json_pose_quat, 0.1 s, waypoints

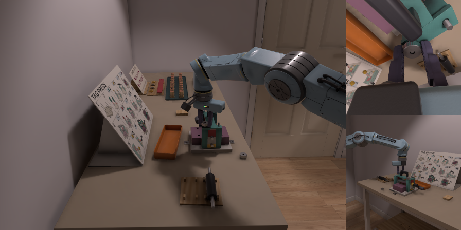R 769 44 122, -1 1 -100, -91 -42 0, 24. Base. Camera 127 605 529, 76 -51 -41, -57 -82 -3
{"arm": {"position": [0.769, 0.044, 0.122], "rotation": [0.004, -0.842, 0.539, 0.007], "gripper": 0.024}, "base": [0.000, 0.000, 0.000]}

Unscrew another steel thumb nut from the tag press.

{"arm": {"position": [0.761, 0.048, 0.123], "rotation": [0.006, -0.991, 0.133, 0.003], "gripper": 0.000}}
